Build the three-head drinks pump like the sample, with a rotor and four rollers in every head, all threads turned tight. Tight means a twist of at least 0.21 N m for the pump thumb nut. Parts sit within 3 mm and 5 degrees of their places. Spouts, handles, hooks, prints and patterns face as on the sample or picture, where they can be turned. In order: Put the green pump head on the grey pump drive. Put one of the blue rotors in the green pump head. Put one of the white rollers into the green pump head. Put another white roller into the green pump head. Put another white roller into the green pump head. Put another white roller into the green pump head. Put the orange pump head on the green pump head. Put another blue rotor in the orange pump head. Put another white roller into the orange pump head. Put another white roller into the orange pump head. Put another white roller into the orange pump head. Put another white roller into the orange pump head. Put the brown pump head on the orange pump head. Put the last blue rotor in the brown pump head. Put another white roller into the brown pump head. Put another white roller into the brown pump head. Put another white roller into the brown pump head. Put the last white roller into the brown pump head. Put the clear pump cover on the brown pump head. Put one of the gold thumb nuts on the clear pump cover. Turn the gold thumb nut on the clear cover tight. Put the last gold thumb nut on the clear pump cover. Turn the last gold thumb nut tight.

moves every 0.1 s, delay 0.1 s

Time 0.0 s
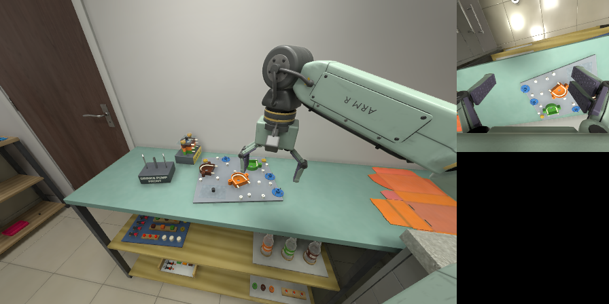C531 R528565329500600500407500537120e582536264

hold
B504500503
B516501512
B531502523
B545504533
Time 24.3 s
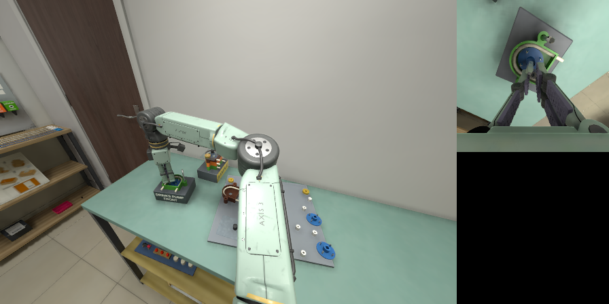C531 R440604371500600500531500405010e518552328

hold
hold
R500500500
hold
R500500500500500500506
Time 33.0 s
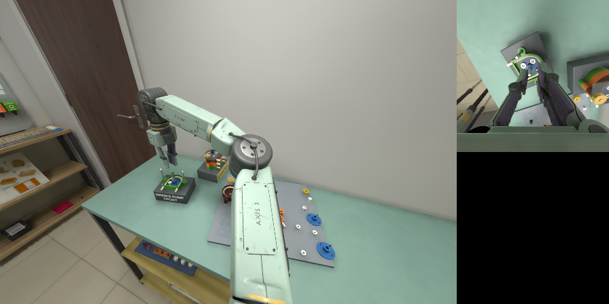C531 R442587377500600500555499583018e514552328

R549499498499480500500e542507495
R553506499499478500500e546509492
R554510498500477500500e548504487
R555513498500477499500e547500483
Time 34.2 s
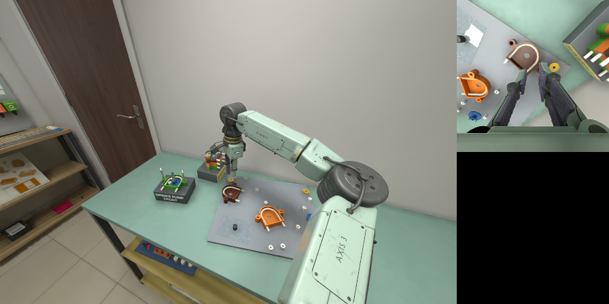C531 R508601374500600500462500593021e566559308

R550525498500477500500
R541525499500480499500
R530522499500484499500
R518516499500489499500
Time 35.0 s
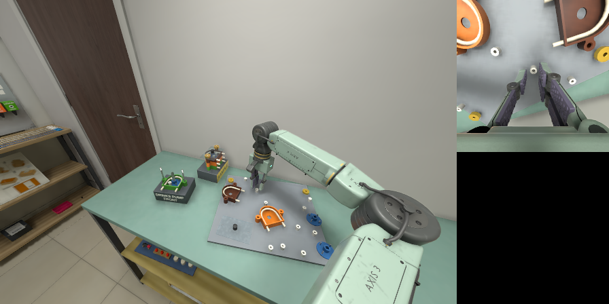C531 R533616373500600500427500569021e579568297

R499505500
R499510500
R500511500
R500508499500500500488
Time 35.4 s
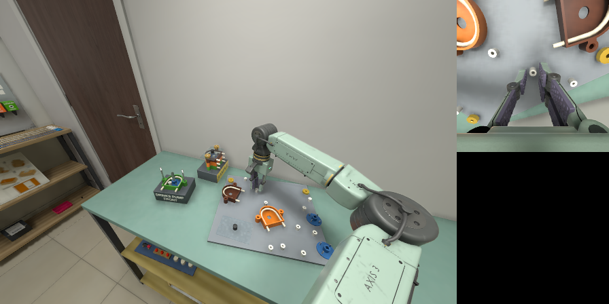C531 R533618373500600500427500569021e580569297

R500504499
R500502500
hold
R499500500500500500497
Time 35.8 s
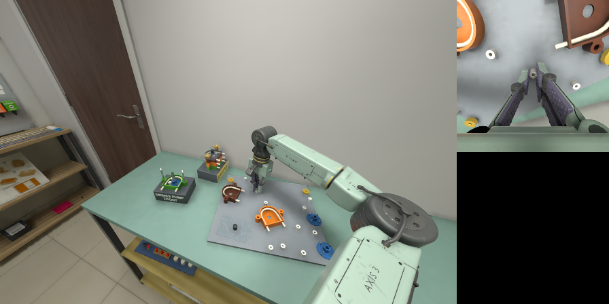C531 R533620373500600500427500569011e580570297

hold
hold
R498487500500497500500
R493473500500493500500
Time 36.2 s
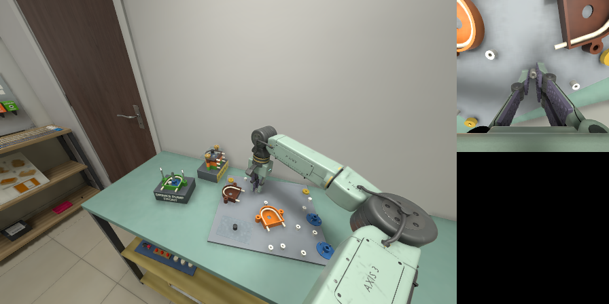C531 R532620373500600500427500568011e580570297

R479466499500486500500
R466465499500480500500
R457468498500477499500
R453471498500476500500e475473517
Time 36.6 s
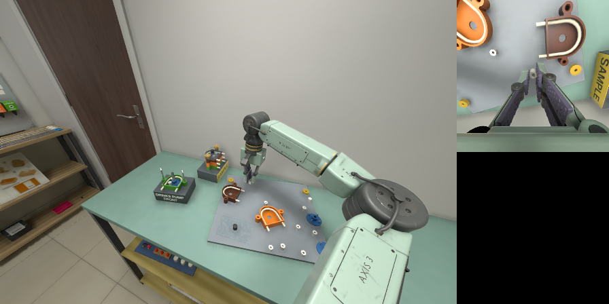C531 R522605373500600500413500550011e576564300

R451475498500476500500e473474517
R451477498500477500500e473485519
R450480498500477500500e470490522
R448481498500476500500
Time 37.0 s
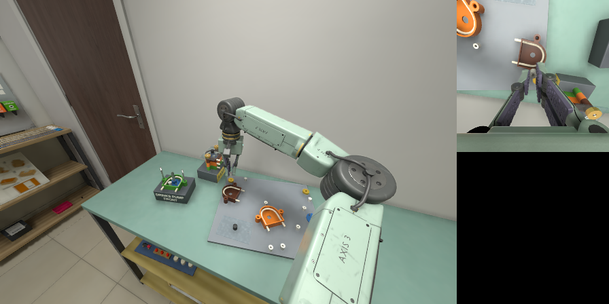C531 R501594372500600500401500516011e564555308

R449482498500477500500
R448483498500476501500
R447486498500476501500
R447489498500477500500
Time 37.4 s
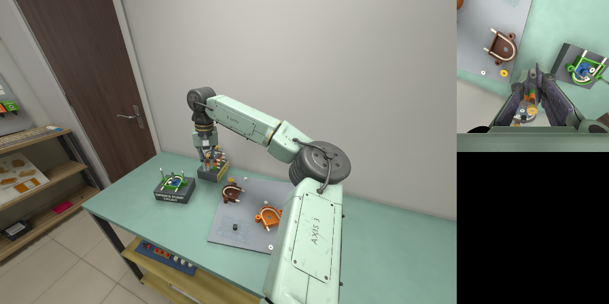C531 R478587371500600500402500480011e549551317

R445492498500476500500
R447496497500477500500
R453504498500479500500
R460513498501482500500
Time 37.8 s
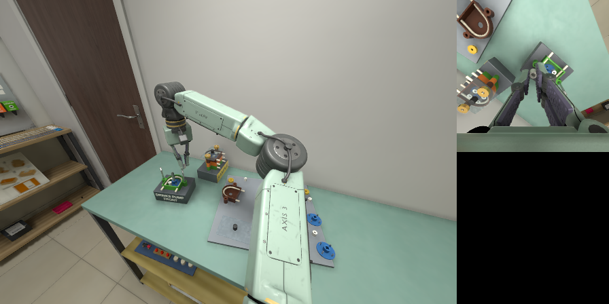C531 R455584370500600500415500448011e531550325

R477523499501487501500
R490530500500491501500
R498534501
R500531500
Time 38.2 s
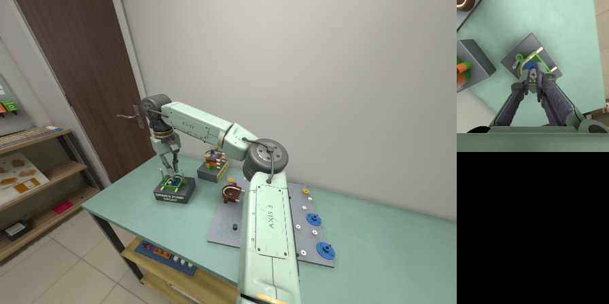C531 R446595369500600500425500433011e523555328

R500519500
hold
hold
hold
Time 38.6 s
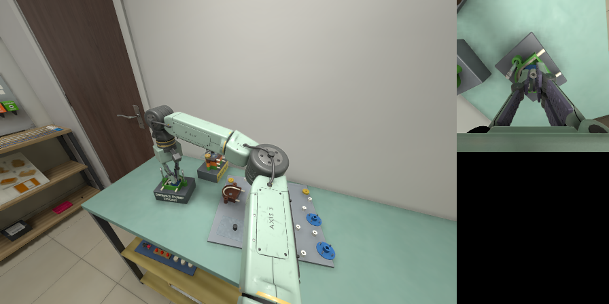C531 R446601369500600500425500434011e525560329

hold
R500504500
R500508500
R500510500
R500508500
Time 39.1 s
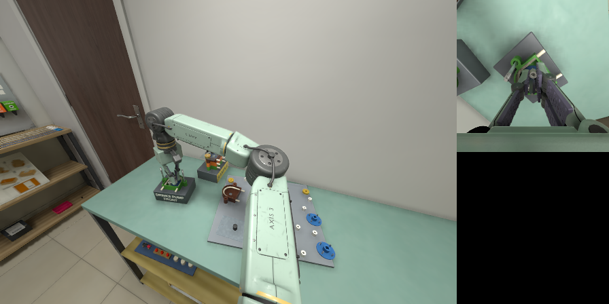C531 R446603369500600500425500434011e525560329

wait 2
R500500500
hold
R500500500500500500506
hold
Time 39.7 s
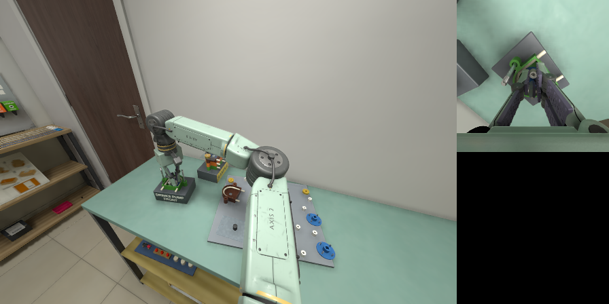C531 R446605369500600500425500434011e526561330

hold
hold
R500497500
R500482500
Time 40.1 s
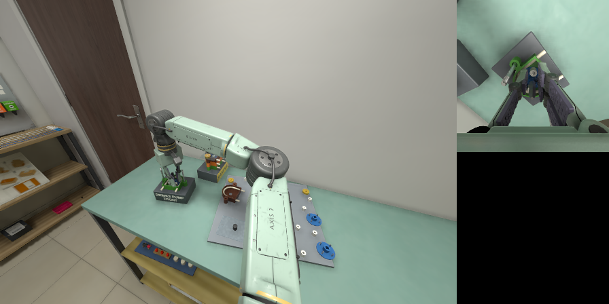C531 R446605369500600500425500434017e526561330

R500467500
R501461500
R505464501500502500504
R517472505500507500500
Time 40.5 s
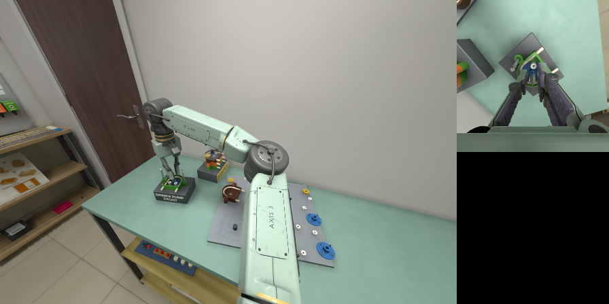C531 R446594369500600500425500434017e524556328

R531479509500511500500
R543485512500513500500
R548490514500514500500
R550495515500514500500
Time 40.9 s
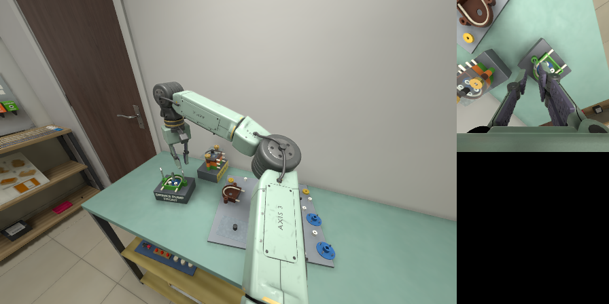C531 R459583373500600500417500445021e530551325

R551498515500514499500
R550502515500515499500
R551505515500515500500
R550509514500514500500
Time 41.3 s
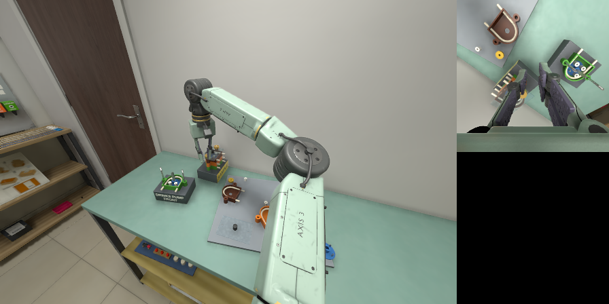C531 R480582379500600500406500465021e543551321

R549512514500514499500
R549517515500515499500
R546521514500515500500
R543528513500515500500
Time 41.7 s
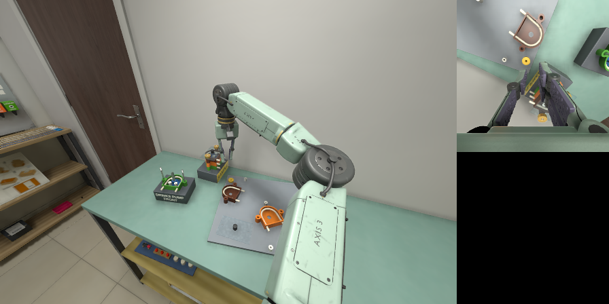C531 R502587385500600500401500485021e553554316

R538534511500514500500
R531540509500514500500
R524544507500514500500
R515541504501512499500
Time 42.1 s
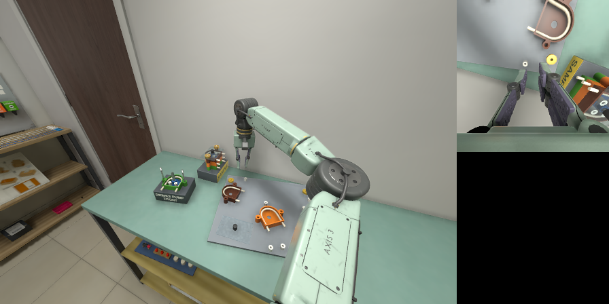C531 R518602390499600500400500507021e561561313

R506532502501509499500
R502517501500505500500
R500506500500502500500
hold
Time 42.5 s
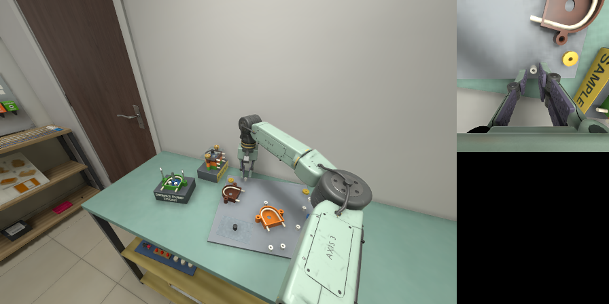C531 R522616392500600500402500521021e564568313

hold
hold
hold
R500505500
R500510500
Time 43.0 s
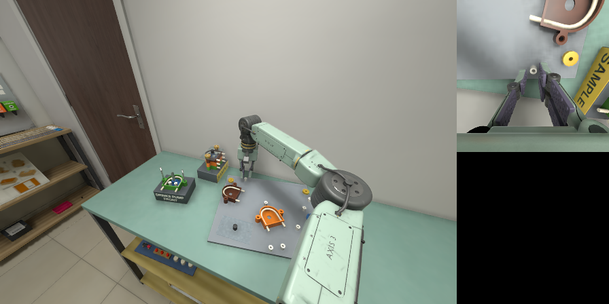C531 R522616392500600500402500521021e564568313

R500511500
R500508500500500500488
R500505500
hold
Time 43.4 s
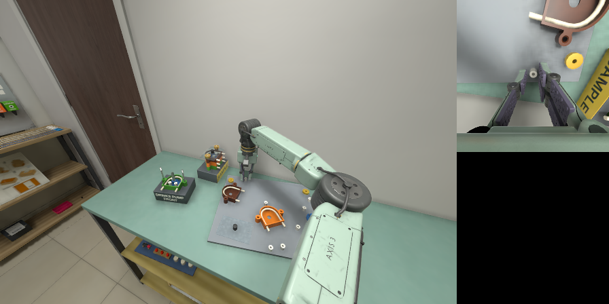C531 R522620392500600500402500521019e565570313

hold
hold
hold
R500500500500500500497
hold
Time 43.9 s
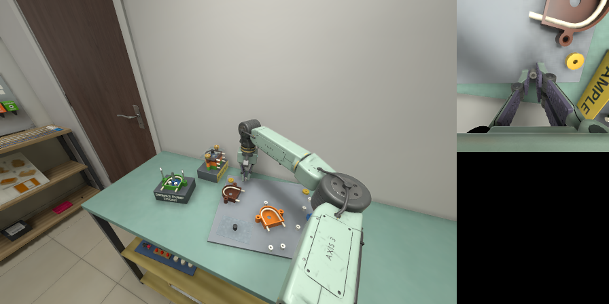C531 R522620392500600500402500521011e565570312

hold
R499482500500503500500
R497464499500507500500
R490453498500511500500
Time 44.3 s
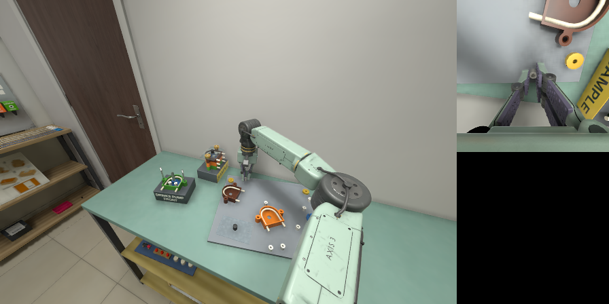C531 R522618391500600500403500523010e564568312

R483453496500514500500
R475456495500516500500
R467460493500516500500
R461467492499516500500
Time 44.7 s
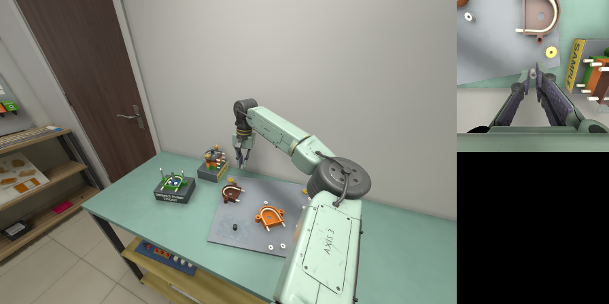C531 R515598390500600501409500542010e559558314

R457472491499516500500
R454478490500516500500
R452482489500516500500
R451487489500516501500
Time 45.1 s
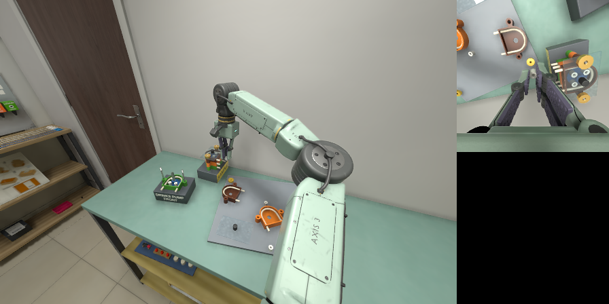C531 R497585386500600500422500562010e549550317

R448491489500516501500
R449495490500516500500
R448499490500516500500
R449503489500516500500
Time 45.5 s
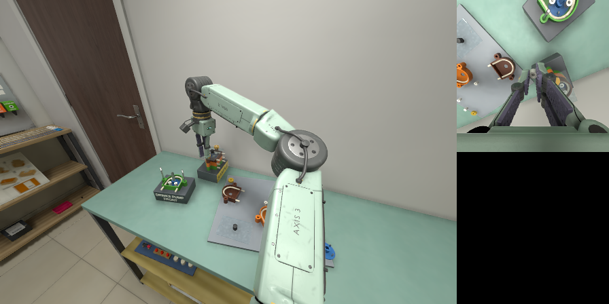C531 R475581381500600500439500579010e536546321

R450507489500515501500
R453514490500515501500
R461521492500514500500
R476527495500510500500
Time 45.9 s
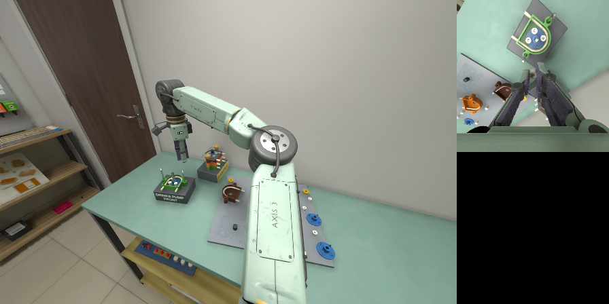C531 R454584377500600500458500591010e523545324

R491530498500505501500e502508503
R498532499500502501500e508510503
R500530500
R500518500
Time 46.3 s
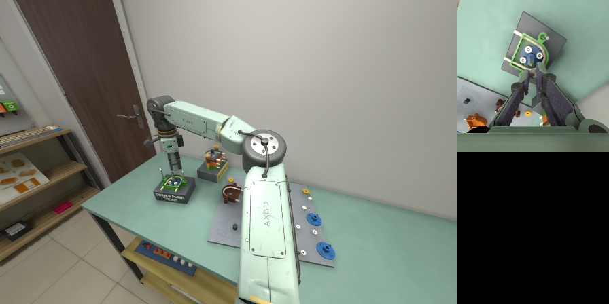C531 R447597375500600500468500595010e521549326

hold
hold
hold
R501504501
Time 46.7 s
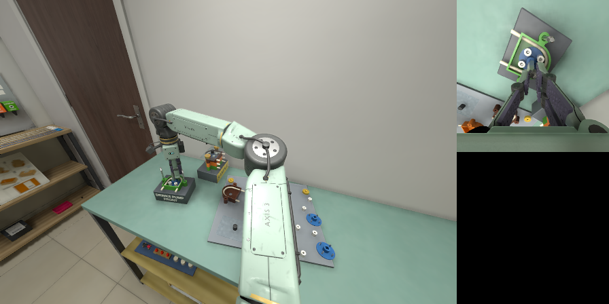C531 R447601375500600500468500595010e522551327

R501508501
R500509501
R500507500
R500505500
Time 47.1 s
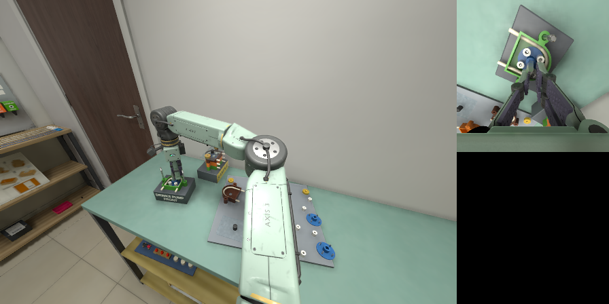C531 R447604376500600500468500595010e523553327

R500502500
hold
hold
hold
R500500500500500500506
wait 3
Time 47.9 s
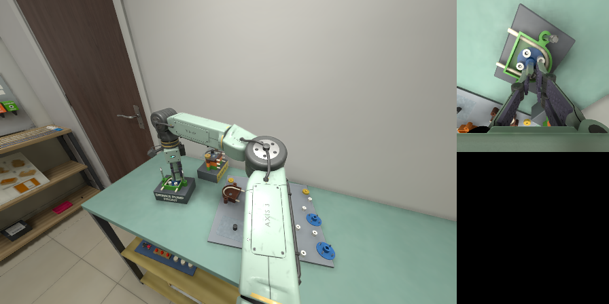C531 R447605376500600500468500595010e523553328

hold
hold
R500497500
R500482500
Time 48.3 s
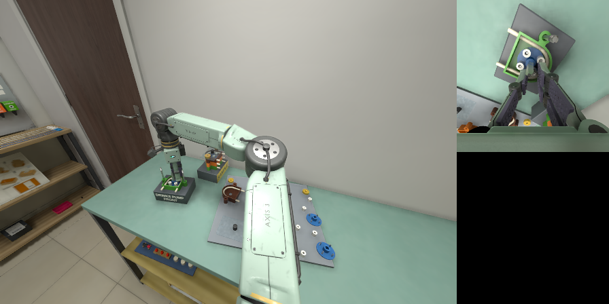C531 R447605376500600500468500595017e523553328

R500466500
R501460499
R504465498500501500540
R514475495500501500540
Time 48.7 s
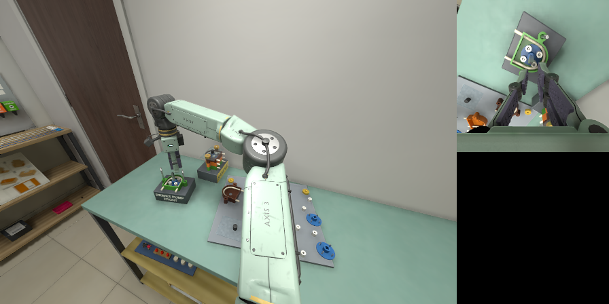C531 R448592375500600500468500595017e521548326

R526486490500501500540
R537495485500500500540
R546500482500501500540
R549504482500501500540
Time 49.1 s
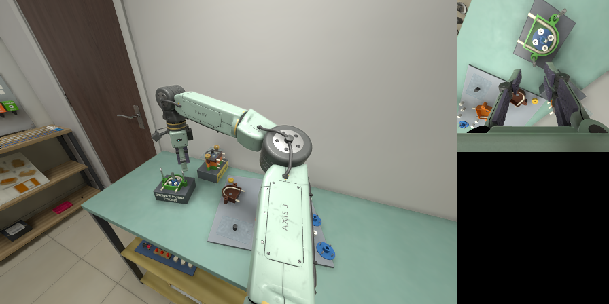C531 R460586370500600500469500595045e531544322

R550507481499501500537
R549510481
R549511481
R548512481500501499500
